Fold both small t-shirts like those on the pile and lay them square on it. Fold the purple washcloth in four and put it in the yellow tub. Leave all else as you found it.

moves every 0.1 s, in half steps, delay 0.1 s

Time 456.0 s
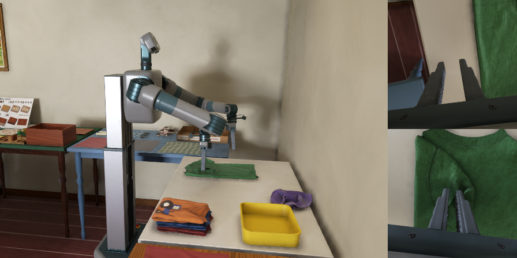C513 R517675715497598479510521597008e527590647 L567658775508597476487477404029e508593857

R507502572 L400498543511500508500
R508498564 L399500535511500508500
R515482545503500496500 L401498527511500506500
R523466524503500494500 L402500521511500506500
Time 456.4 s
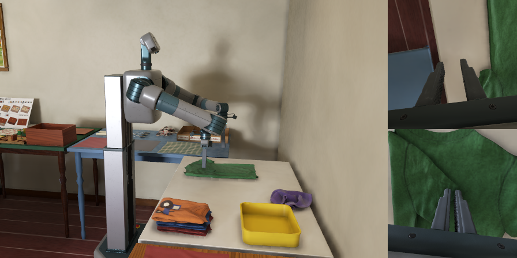C513 R519675728497598479510521597008e528592660 L550658783505598482488483402032e500590866

R538454506505500493500 L403500513509498506500
R551452500505500493500 L408500508509498507500
R567458497506500491500 L413500502507498507500
R577464498506500491504 L421500498507500505500e493496505
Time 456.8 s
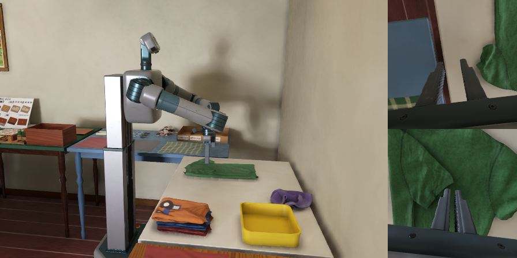C513 R525669731501598481510519598008e530587661 L534659787502599488489488401032e494589870

R585472497506498491500 L445500491506500503500e502500498
R591476498507498491500 L468500485e510508489
R596484497508498489500 L485502477504500503500
R600488498508500489505 L491506468
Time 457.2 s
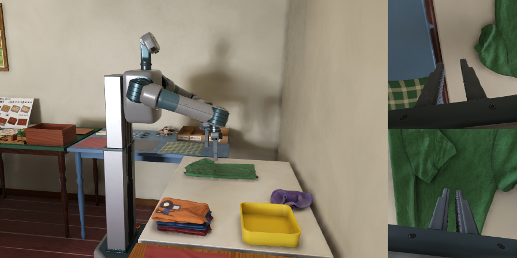C513 R539664731506599484511515598012e532581659 L523659786500600491490491401032e494589871

R601492500506500489500 L494510461504500501500
R603496504506500489503 L495512457504500499500
R602502508506498489500 L497514453504500499500
R602506508508498489503 L500514451504500499500
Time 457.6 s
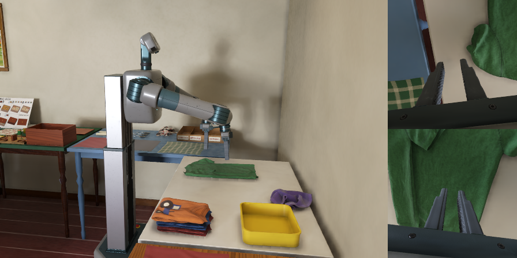C513 R557662731511599488511511599020e532578658 L523661780499600493490493401032e498594865

R599508512508498489500 L500516449506500499500
R597510513508498487503 L500518447
R590512518506498487500 L502520450506500499500
R584516521506500489500 L501522456
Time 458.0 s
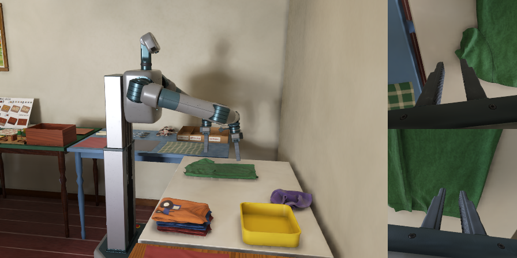C513 R574664733517598492511506599026e533578662 L523664772500600496490496401032e504601856

R577518526506500491500 L500522462504500499500
R570518529506500491504 L499520467
R560518530506498491500 L498518475
R550516528506498491500 L499514482502500500500
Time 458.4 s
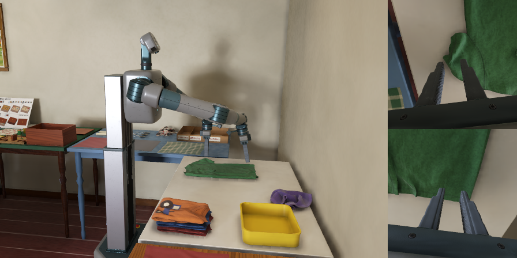C513 R589667738522597495511503599030e532580670 L523668765500600499490499401032e508606848

R531510519 L498508489
hold
R502500500
hold
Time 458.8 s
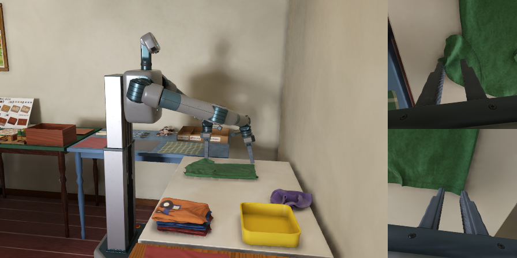C513 R596670742525597497510500599030e531581676 L523670763500600500490500401032e509608846

hold
hold
R498506502 L496508499
R499516506 L494518499
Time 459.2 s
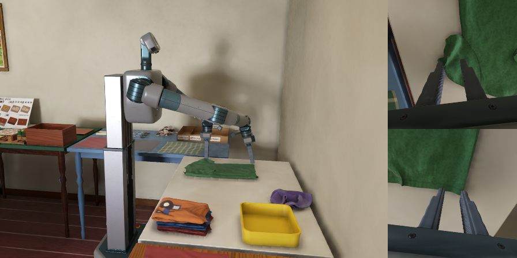C513 R596670741526597497510500599030e531582676 L523670763500600500490500401032e509608846

R501524508 L492528499
R501524508 L494528499
R501522506 L494526499
R500520502 L496522499
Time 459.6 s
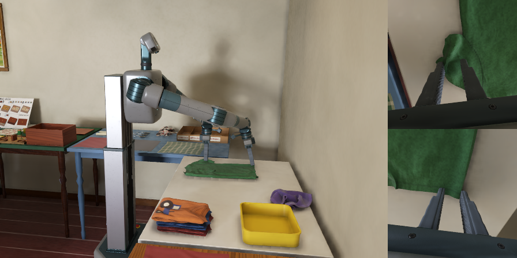C513 R596674743526597497510500599030e530584679 L522675763500600500490500401032e508610846

R498516500 L498518498
R496512497 L498514498
R498508500 L498510498
R498506498500500500492 L498506500500500498492
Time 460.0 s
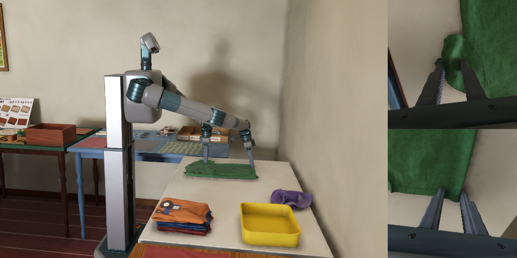C513 R597677743526597497510500599030e529586680 L522678763500600500490500401032e506611846

R496504497 L498506498
R497504495500500500495 L499504496500500500490
R497504493 L499504496
R497504493500500500495 L499504494500500500490
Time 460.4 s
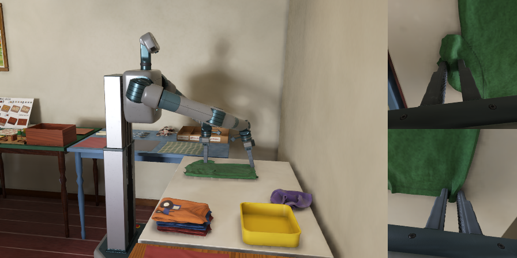C513 R596677743526597497510500599018e529586681 L522678762500600500490500401022e506612846

R497504491 L497504493500500500490
R497504493502500500496 L497504493502500500497
R497502491 L497504493
R497502491502500500497 L497504493500500500496
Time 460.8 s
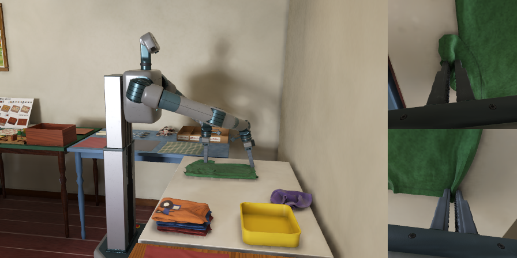C513 R596677742526597497510500599010e530586680 L522678761500600500490500401011e506612845

R498502489 L497504491
L497504491
R498502489 L497504491
L497504491
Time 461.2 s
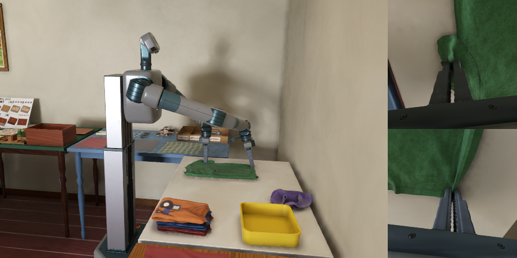C513 R596677741526597498510500600005e530586678 L522678761501600500490500401006e507613844

hold
L497504493
hold
hold
hold
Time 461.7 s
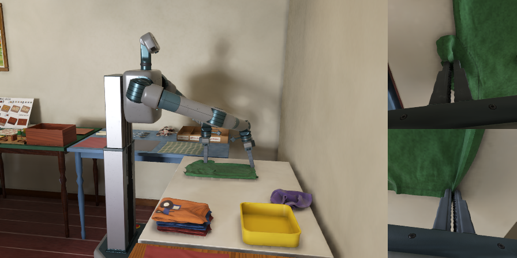C513 R596677741526597498510500599005e530586677 L522678760501600500490500401006e507613843

R499498494504500499500 L497490495502500500500e511494492
R499490492508498499500 L497478491506500501500e523490485
R500484490512496498500 L496464485508500499500
R498478488516496499500 L495454479508500499490
R496474485518496499500e500506435 L493448468510500500500e548484451
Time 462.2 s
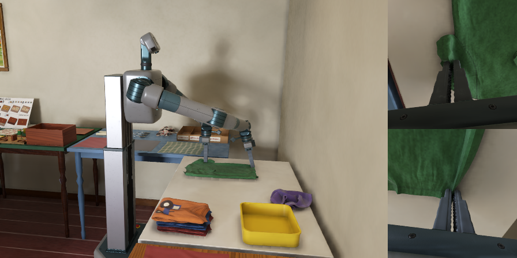C513 R597676740526597501509496600005e530586673 L522675759500600502490502401006e510612841

R495474479520496499500 L492448460510500500500e564470439
R496474473521494497500 L492448446512500500500e581456422
R495476465521494497500 L492452434512500500500e587444409
R496478461523494498500 L490456423512500500500e590438391
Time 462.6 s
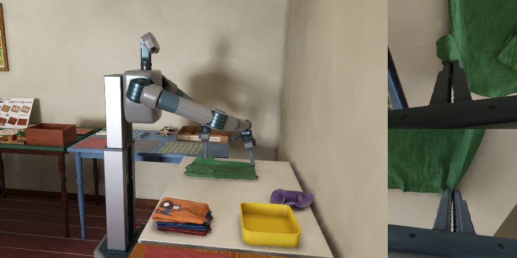C513 R596672737527595513506485599005e530586661 L521667753501600508490508401005e520608831

R495480457523494498500 L489462415512500498500e586432380
R495484455523494498500 L488470409512500498500e577432371
R493486454523494498500 L487478405512500500500e566428363
R493492454525494498500 L487490405512500500500e555430361
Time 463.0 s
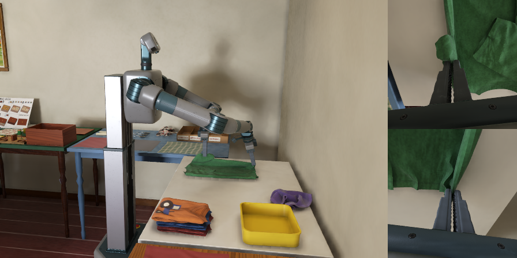C513 R596669730528592526502472596005e528587645 L520660739502599515490516402005e535597811

R493498456525494498500 L486500409512500500500e542434365
R494502459523494498500 L489512415510500500500e522460374
R496506463521494497500 L490518423510500500500e512472388
R495510471521494497500 L492526438511500498500e504480401
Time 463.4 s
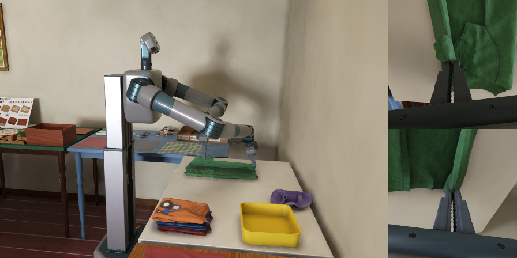C513 R595668722528587540499459591005e523590632 L518660723502597523490523403005e543586787

R496512477520494499500 L492532448511500498500e497490415
R495514483520494499500 L494536461509500497500
R498514486518494499500 L495538471508500499500
R497516493517496497500 L497538483508500499500
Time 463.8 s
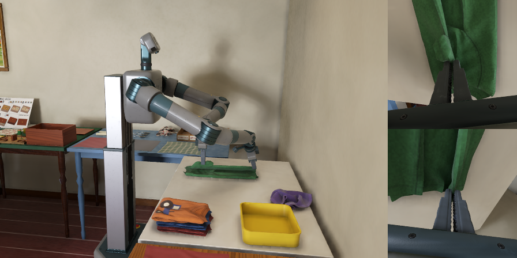C513 R595671717527582551495448585005e518595625 L517665713503595530490530405005e542584771

R499514496512496498500 L497534491506500499500
R498508500509498497500 L496524497
L498510500
hold
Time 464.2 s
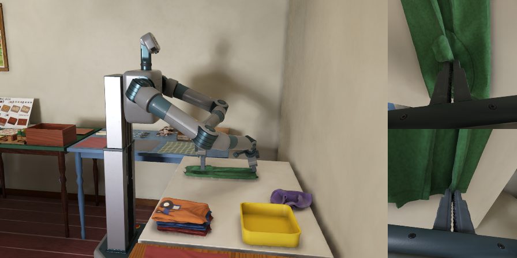C513 R595673716526577559492441580005e514599623 L516671710503594534490534406005e540588766

R497498504
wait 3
R497498504 L497498504
R497498506
L499500504
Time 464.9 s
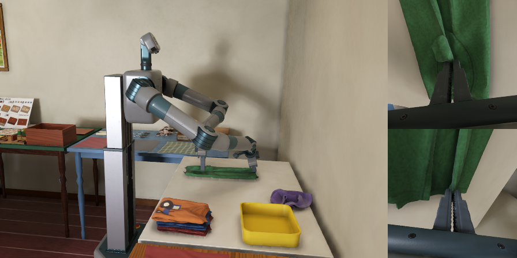C513 R595674716527576559492441580005e514600622 L516672710504594533490534406005e540588766

L499500504
L499500504502500500500
L498498502
hold
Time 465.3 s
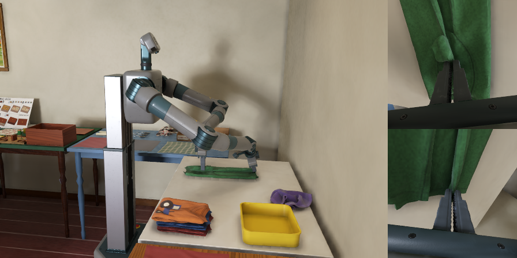C513 R594674717527576559492441580005e514600623 L516672711503594534490534406005e540588766

hold
hold
R498496502500500500505 L500498502500500500510
R498494500 L500498502500500500505
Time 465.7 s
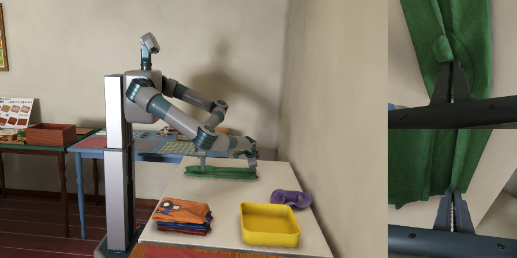C513 R594674717527576559492441580005e514600623 L516672710503594534490534407005e540588765

R498492500500500500511 L499498504500500500506
R498492500
R498492498 L498498502498500500504
R497492491 L496500485496500499500
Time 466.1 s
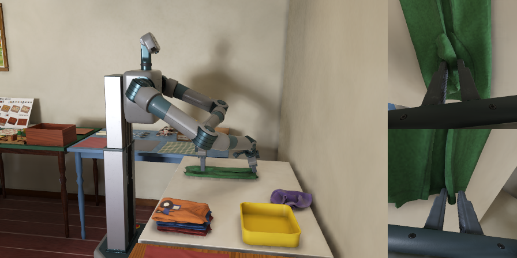C513 R594673716527576559492441580020e514600622 L516672711503594534490534407019e540588766

R496494485498500500500 L495502469494500499497
R493496481496502501500 L495504455494500501500
R493498479 L496504451492500501500
R494496477496502501500 L494504448492500501500
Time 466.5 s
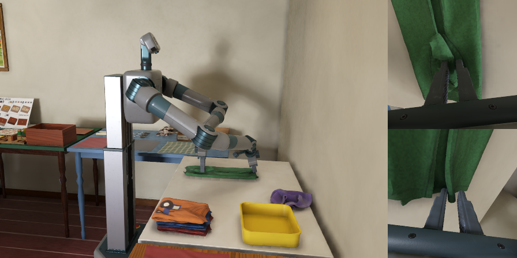C513 R594672714527577558493442581020e514599621 L516672705503595532490532406015e539589763

R495496479496502501500 L495502453492502501500
R497492483495510505500 L499488469492508501500e501488484
R498488488496520510500 L504470488494514501500
R498484489498528514500 L511456508494520501500
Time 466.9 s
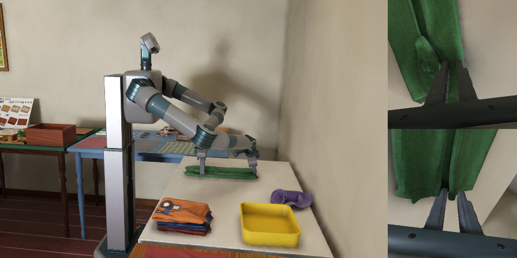C513 R594672710527579555497443582020e513597618 L516672698503596527488527405015e538590759

R498482489497532516500 L517452519494524501500
R498482488497534518500 L529452531493528503500
R498482488497534518500 L536456538493530503500
R498484486497534518500 L545460546493532503500
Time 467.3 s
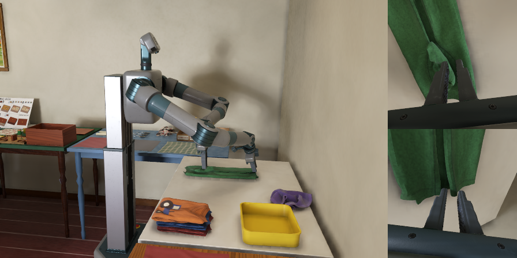C513 R594669708530582549518445582020e514594617 L519664701506597523473524407015e541583763

R496486485497532518500 L551466549493534503503
R495486483497534520500 L557472552493538503500
R497486483497534518503 L562476554493538503500
R497486483497534518500 L566482555493540503500
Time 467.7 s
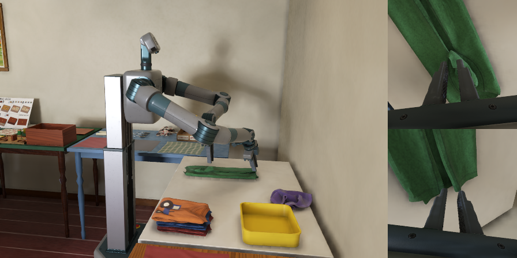C513 R593667705529586542540449576020e515592617 L529659709508598517454519413018e545576775

R497486483497534518500 L570484558493540503503
R495488481497536520500 L572490556491542503500e502468587
R493488479497536520500 L574492556491542505500
R494490477497536520500 L579496553491544505500
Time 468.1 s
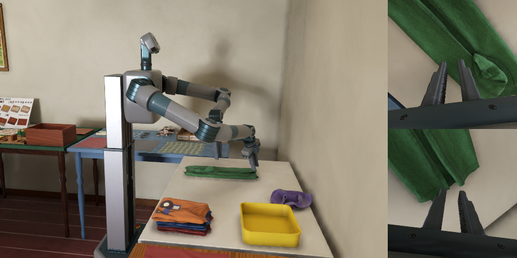C513 R593665701527590534560456567023e516590617 L541656718510599511434514426021e547571791

R496490477497534518503 L581500551491544505503
R495492479497534518500 L582504547491544503500
R493492479497534518500 L584506544491542503500
R491494478497536520500 L585508536491542503500
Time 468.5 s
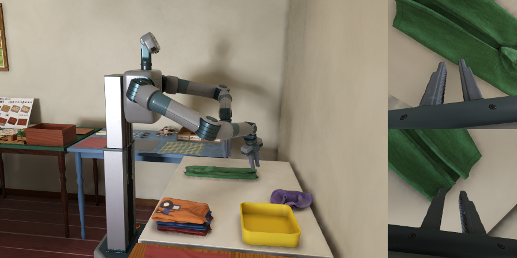C513 R592664697524593528577465553026e518588618 L555657727508600503417509446024e545567805

R492496476497536520500 L584512530491542503503e493496533
R494498477497536520500 L584516521491542503500
R494500477497534518503 L583518515492540501500
R493502479497534518500 L578522504492538501500
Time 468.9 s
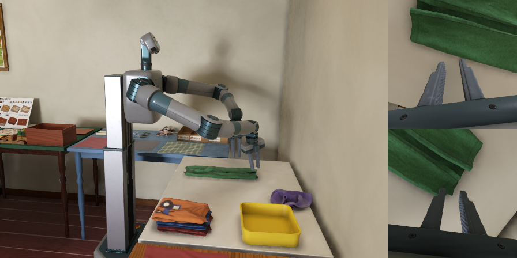C513 R591663693518596521591476535027e519586619 L570659732506600496405504468027e544566812

R493506481497534518500 L574524496492538501503
R496510487497534518500 L568524482491536503500
R497514495497534518500 L561524475494534501500
R495516505497532518500 L552522468494530501500
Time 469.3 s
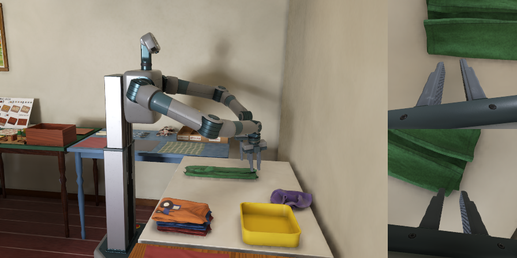C513 R591665690511598517598486516029e520586621 L583664731502600490401501489030e544570810

R494514509497532516503 L544522464494528501500
R494512511497532516500 L534520463494526501500
R496510512498530514500 L528516466496522499503
R496506510498520510500 L516508476
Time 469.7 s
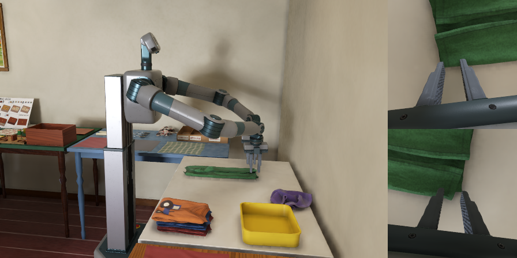C513 R590668692504599514600496496032e522587627 L591668725499599487400499506032e545574801

R497502506499510506500 L506502487498506498500
hold
hold
L498498502500500500500
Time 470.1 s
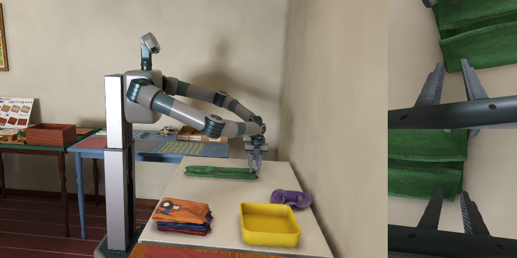C513 R590668693501599514599500490032e523588630 L593669722499599486401500510033e545576797

hold
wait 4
R496498499
hold
hold
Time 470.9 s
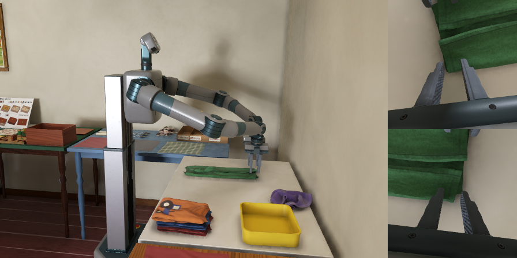C513 R590668693501599514599500490032e523588630 L593669722498599486401500510033e545576797

hold
R494508499 L494508501e499506492
R490520500500500500504 L492520501500500500503e498510489
R486530502 L489530502
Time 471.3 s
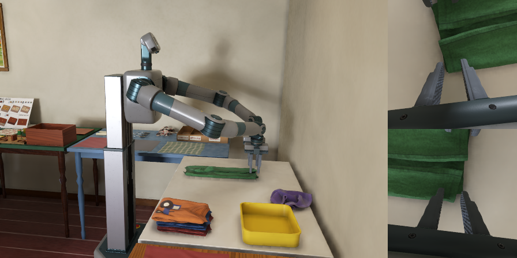C513 R590669692501599514599500490034e523588630 L593669722499599486401500510033e545576797

R485532504 L489530502
R489528502 L491528503
R493522503 L494524501
R496518501 L498518500
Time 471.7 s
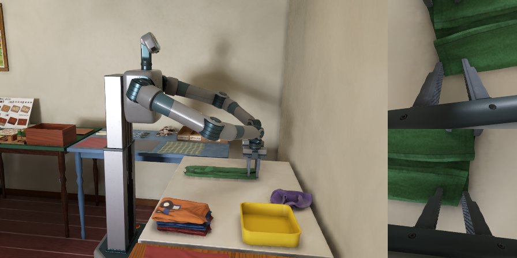C513 R588675693501599514599500490036e522591631 L591675723498599486401500510036e544578797

R498514502 L498512500
R498510500 L498508500
R498506500500500500490 L498506502500500500490
R496504499500500500490 L496506501
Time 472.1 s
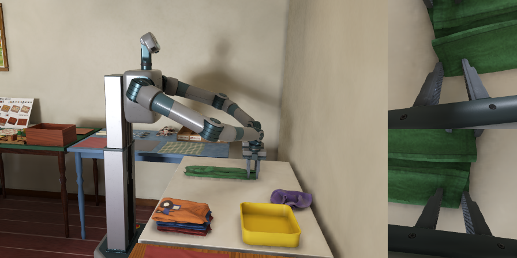C513 R588677693501599514599500490036e522592631 L591677722499599486401500510036e544580796

R494502499 L493506503
R494502499500500498497 L493504503500500500497
R492502501500500500490 L491504503500500500490
R492502501 L491504503500500500494
